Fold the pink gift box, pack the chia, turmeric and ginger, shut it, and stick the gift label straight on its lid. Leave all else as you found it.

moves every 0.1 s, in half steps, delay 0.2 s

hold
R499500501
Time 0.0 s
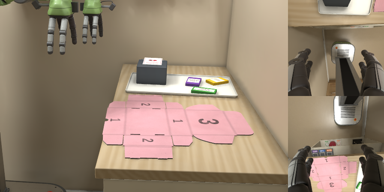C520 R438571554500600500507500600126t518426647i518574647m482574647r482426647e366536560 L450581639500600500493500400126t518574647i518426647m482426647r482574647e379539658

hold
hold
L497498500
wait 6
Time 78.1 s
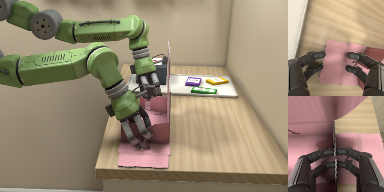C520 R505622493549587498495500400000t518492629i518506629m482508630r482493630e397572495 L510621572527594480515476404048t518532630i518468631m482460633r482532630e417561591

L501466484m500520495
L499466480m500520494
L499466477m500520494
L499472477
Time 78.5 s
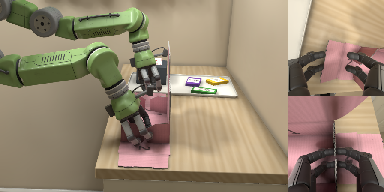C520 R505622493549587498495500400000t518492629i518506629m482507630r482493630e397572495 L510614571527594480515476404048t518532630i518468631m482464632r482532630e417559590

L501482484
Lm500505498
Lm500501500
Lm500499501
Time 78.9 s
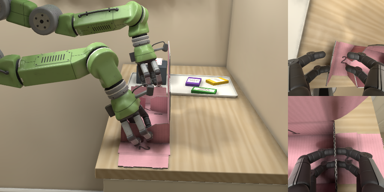C520 R505622493549587498495500400000t518492629i518506629m482507630r482493630e397572495 L510610568527594480516475404049t518533630i518468631m482479628r482532630e417557590

L500500503m500497501
L502502521m500496501
L503508538500504500500m500495501
L500532535500514500500m500495501
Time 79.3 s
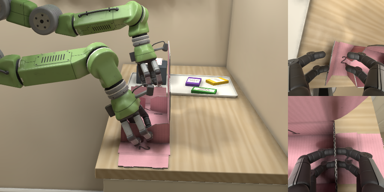C520 R505622493549587498495500400000t518492629i518506629m482507630r482493630e397572495 L510610568527594480516475405049t518533630i518468631m482475629r482532630e417557590

L495554523500524497500m500495501
L490560507501530496500
L490548496501532496500
L492530479501522496500
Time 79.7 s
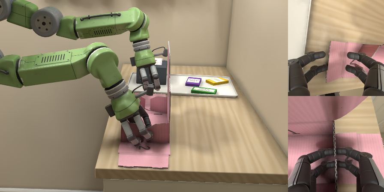C520 R505622494549587498495500400000t518492629i518506629m482507630r482493630e397572495 L510617575525594476504474403049t518533630i518468631m482470630r482532630e417559592

L496512466503510497500m500499500
L494494462510500495500
L492484465519496491500
L492478468528492490500
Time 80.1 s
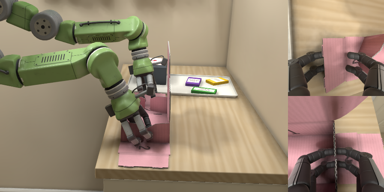C520 R505622494549587498495500400000t518492629i518506629m482507630r482493630e397572495 L508623570524594475490476403049t518532630i518468631m482468631r482532630e416562592

L496476469534490493500
L500472467535488497500
L503468465534488499500t500502501i500502499
L500460462
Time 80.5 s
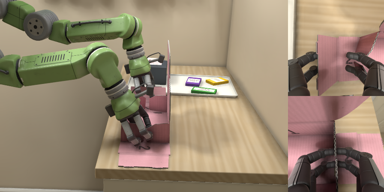C520 R505622494549587498495500400000t518492629i518506629m482507630r482493630e397572495 L507618565531595495495497400048t518530630i518466631m482468631r482531630e413562587

Re497502500 L498454460501500499500t500505502i500503499e508490486
L498454452483506501500t500507502
L498458446472510501500t500508502i500504499
L495462446466512501500t500501500
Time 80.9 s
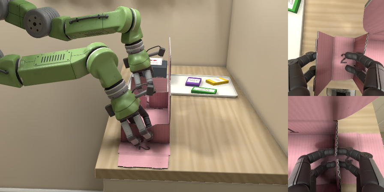C520 R505622493550587498494501400000t518492629i518507629m482507630r482493630e397572495 L507610558532595504498505400048t518530630i518466631m482468631r482531630e415558582

L494468445463512501500
L495472441462512503500t500498499
L497478448465512503500i500501500
L500484500477504504500t500499500i500499500m500502500
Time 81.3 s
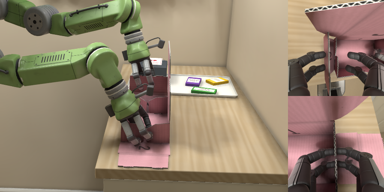C520 R505622493549587498495500400000t518492629i518506629m482507630r482493630e397572495 L506602546530593479490481402048t518533631i518469630m482467631r482532630e415557583

L502490559492492506500i500498501m500503500
L506492593502488507500
L505494597505488507500
R493522502 L505496597503492506500
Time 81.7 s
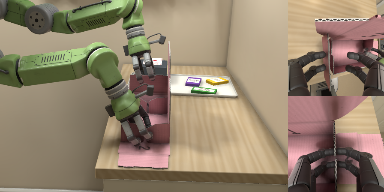C520 R505623493549587498495500400000t518492629i518506629m482507630r482493630e397572495 L506599549527590467491468406048t518532631i518469631m482468631r482532630e415556586

R492518500 L504500599504496504500m500500499
R493514502 L504502596506500505500m500499500
R493512502 L504504593
R493508502 L502516578502502504500
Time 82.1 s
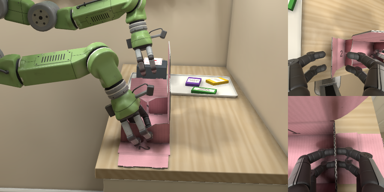C520 R505622493549587498495500400000t518492629i518506629m482507630r482493630e397572495 L507598570526592470497470405048t518532631i518468631m482469630r482532630e415555591

R494506500 L499534554499502504500
R494506500 L498556526495502506500
L499566504492502506500
L498546496493500505500
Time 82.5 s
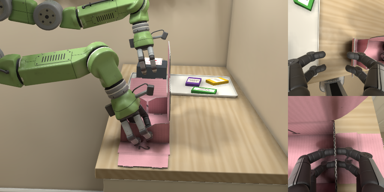C520 R504622494549587498495500400000t518492629i518506630m482507631r482493630e397572495 L507604584522593469496470405048t518532631i518468631m482468631r482532630e417554596

hold
hold
hold
hold
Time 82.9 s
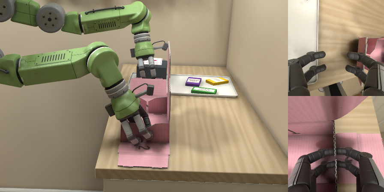C520 R504622494549587498495500400000t518492629i518506630m482507631r482493630e397572495 L507611584519592466497466406048t518532631i518468631m482468631r482532630e419557597

hold
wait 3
R494506500500498494500e501498499 Le500510500
R494506500500498489500
R493504499501498484500
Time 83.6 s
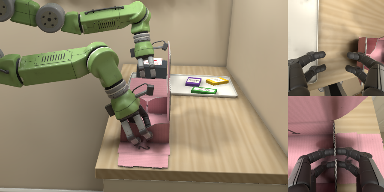C520 R504622494549587498496500400000t518492629i518506630m482507631r482493630e397572495 L507611584519592466497466406048t518532631i518468631m482468631r482532630e418557597

R493504499501498484500 L497498500
R494506500500498489500
hold
R496508499t501515488i500477480
